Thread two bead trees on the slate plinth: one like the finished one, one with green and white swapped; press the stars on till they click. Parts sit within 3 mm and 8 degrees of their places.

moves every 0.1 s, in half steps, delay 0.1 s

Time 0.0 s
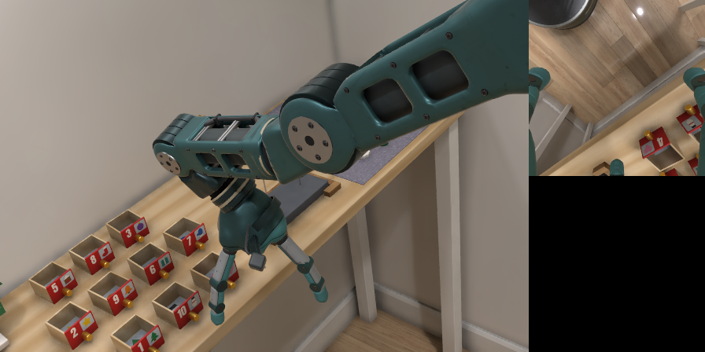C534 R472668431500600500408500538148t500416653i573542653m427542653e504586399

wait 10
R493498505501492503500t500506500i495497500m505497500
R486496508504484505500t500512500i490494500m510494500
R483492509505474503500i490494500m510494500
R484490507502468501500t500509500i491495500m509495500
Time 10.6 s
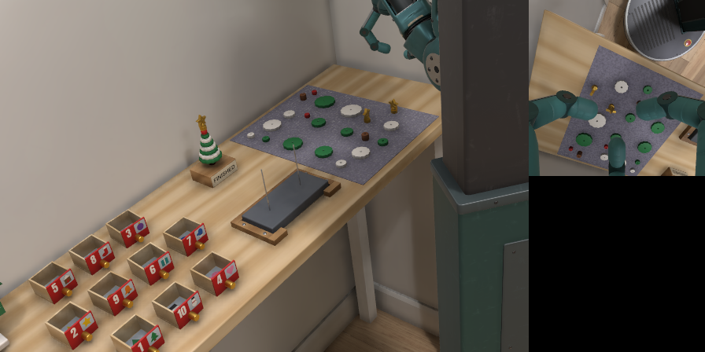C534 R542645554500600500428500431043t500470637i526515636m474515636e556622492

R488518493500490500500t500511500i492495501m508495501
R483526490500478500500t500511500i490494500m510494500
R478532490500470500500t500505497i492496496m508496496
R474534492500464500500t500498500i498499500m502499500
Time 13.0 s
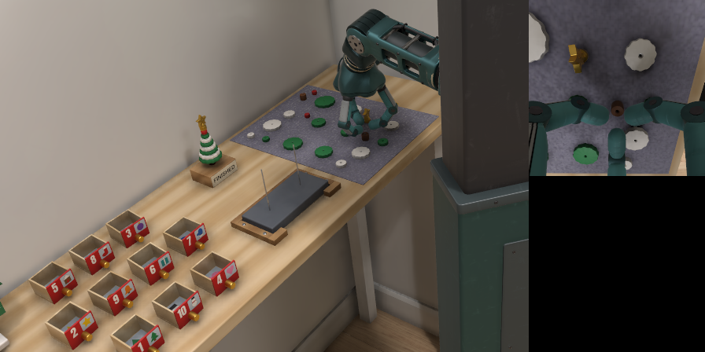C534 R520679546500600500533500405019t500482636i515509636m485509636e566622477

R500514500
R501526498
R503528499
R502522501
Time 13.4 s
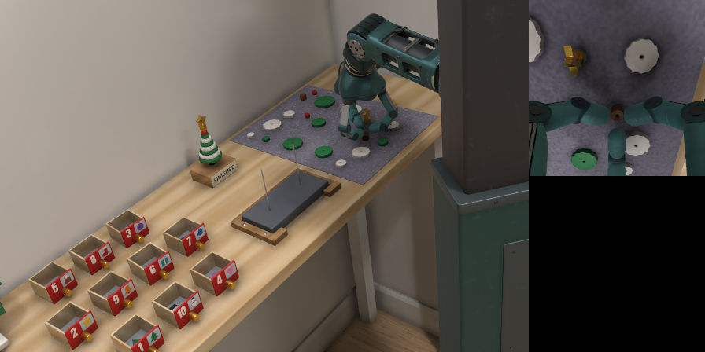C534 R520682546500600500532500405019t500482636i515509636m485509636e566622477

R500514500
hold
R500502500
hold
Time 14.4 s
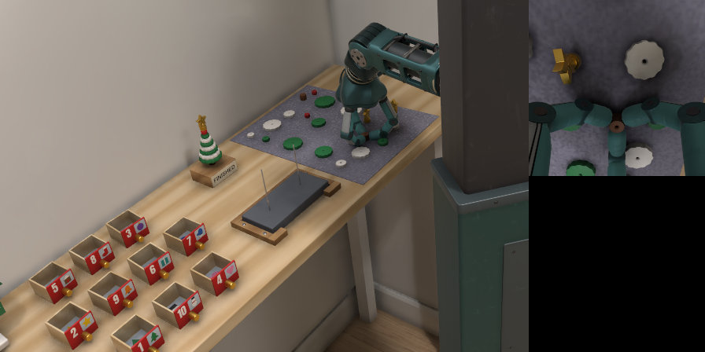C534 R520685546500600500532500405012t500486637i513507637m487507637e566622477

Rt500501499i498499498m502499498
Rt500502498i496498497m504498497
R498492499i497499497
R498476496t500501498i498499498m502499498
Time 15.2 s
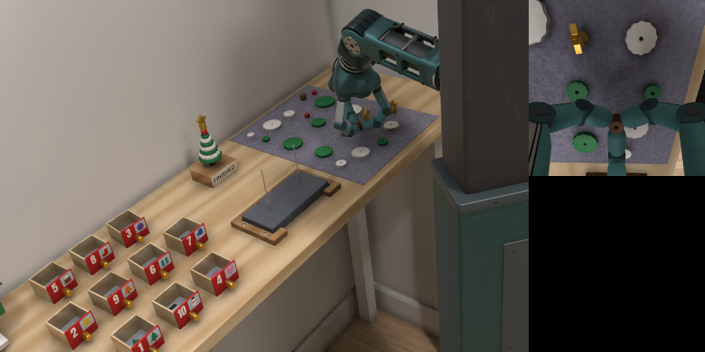C534 R516676542500600500534501406011t500486636i512507636m488507636e567621477

R441444430498490499500m503498499
R438446428498490499500t500502499
R438446428498490499500i497498498m503498498
R437448429498490499500m503498498
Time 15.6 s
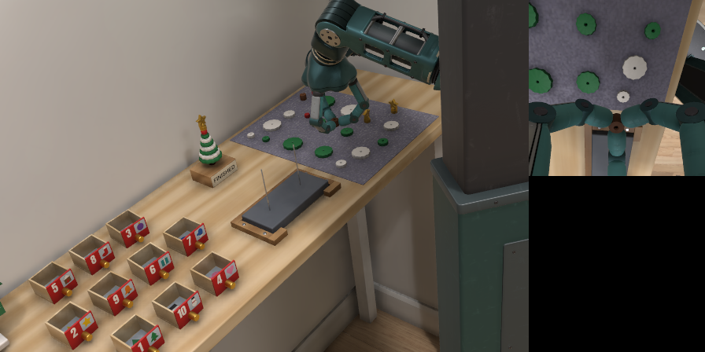C534 R504664528500600501541501409011t500486636i512507636m488507636e569622481

R434456426498490499500
R432470422499490502500
R429482418499490502500
R429490418498490499500
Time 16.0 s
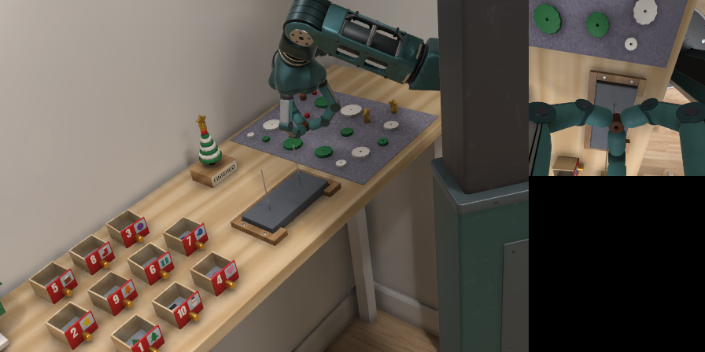C534 R489656510500600501548501412011t500486636i512507636m488507636e558622486

R431492419498490499500
R433494423498490499500
R444494433497492501500
R459496451
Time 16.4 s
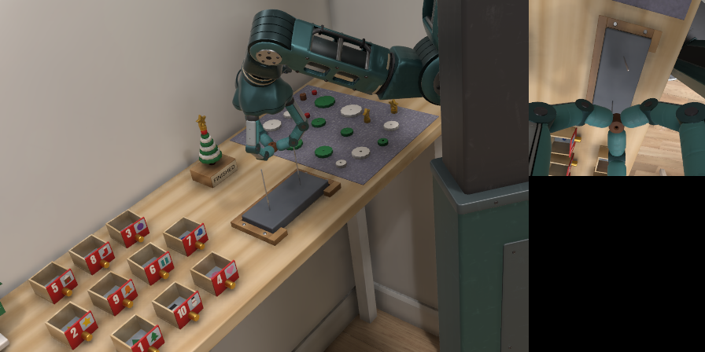C534 R475654495501600500554500416011t500486636i512507636m488507636e545621485

R476498473
R490498490
hold
hold
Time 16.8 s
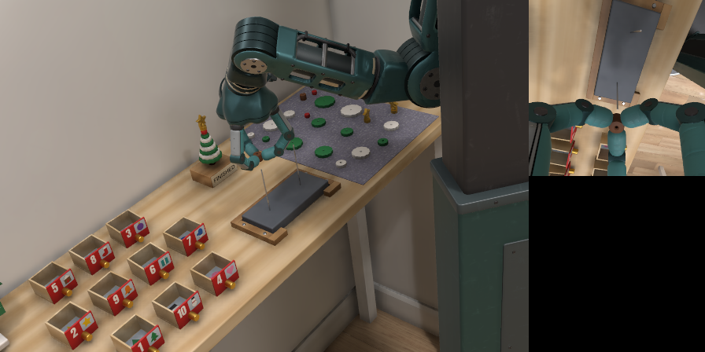C534 R472654491500600500554500416011t500486636i512507636m488507636e542621484

R501510498
R502518497
R501520498
R500516500
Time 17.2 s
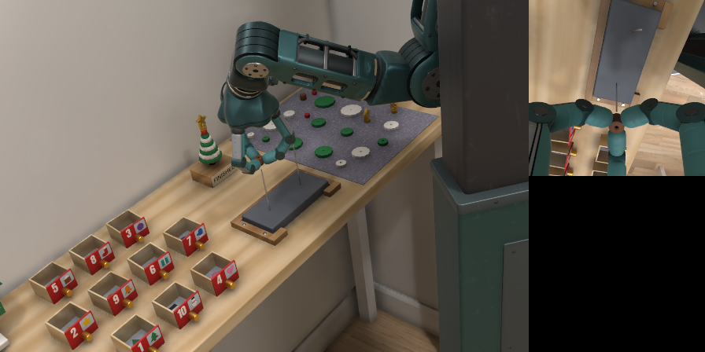C534 R472656491500600500554500416011t500486636i512507636m488507636e543621484

R500514500
R500514500
R500524500
R500536500
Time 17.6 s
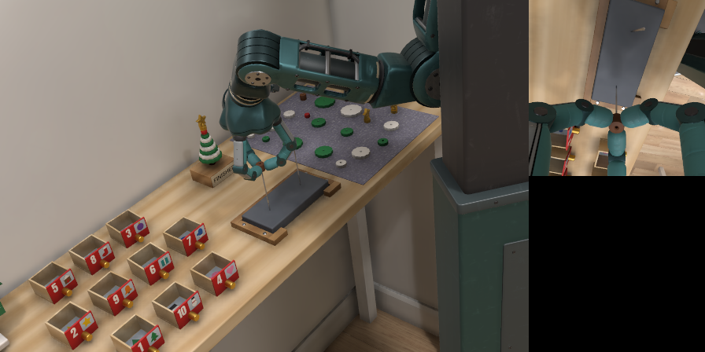C534 R472659491500600500554500416011t500486636i512507636m488507636e544621484

R500552500
R500566500
R500576500
R500572500
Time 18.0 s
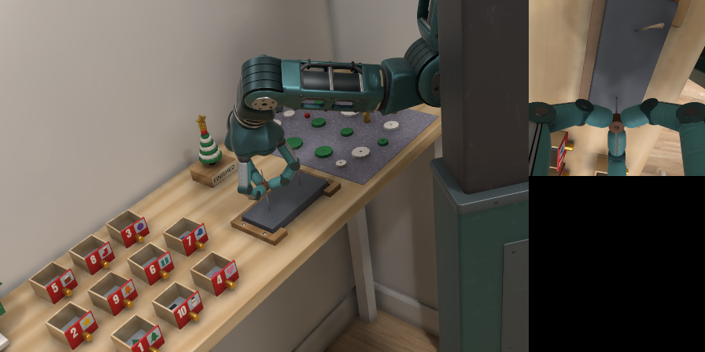C534 R472671491500600500554499416011t500486636i512507636m488507636e546621485

R500548500
R500522500
R500506500
hold
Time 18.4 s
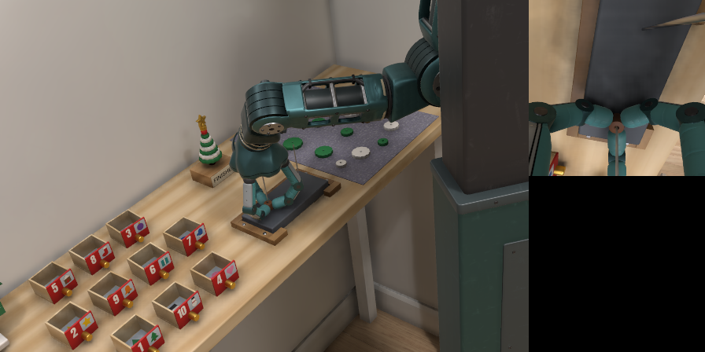C534 R472680491500600500554500416011t500486636i512507636m488507636e547621485

hold
R500500500i498498499m502498499
Rt500501500i499499500m501499500
Rt500499500i501500500m499500500
Rt500498500i501501500m499501500
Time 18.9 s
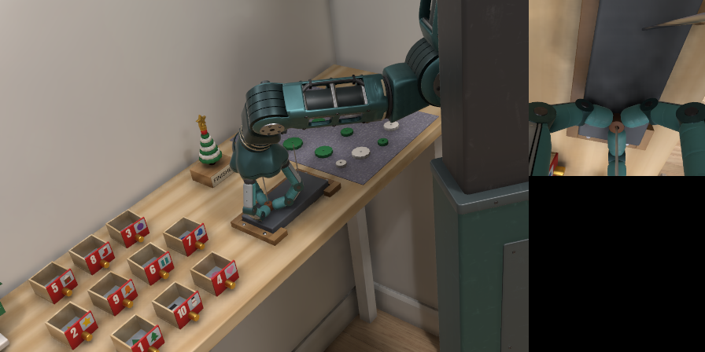C534 R472680491500600500554500416011t500486636i512507636m488507636e547621485

Ri502501499m498501499
Rt500497500i502501500m498501500
Rt500494500i505503500m495503500
Rt500489500i510506500m491505500
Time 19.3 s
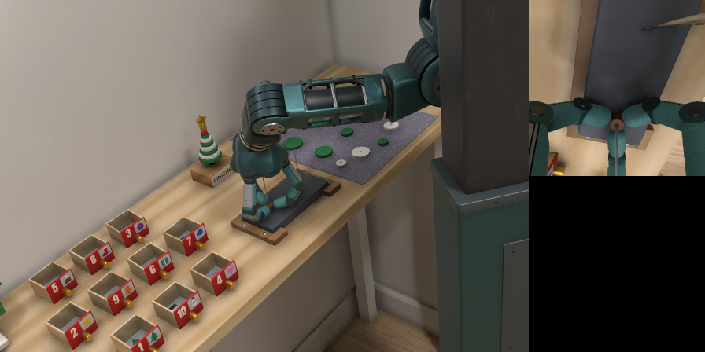C534 R472680491500600500554500416016t500483636i514508636m486508636e547621485

Rt500485501i514508501m487508501
Rt500485507i516509509m484509509
Rt500488508
hold
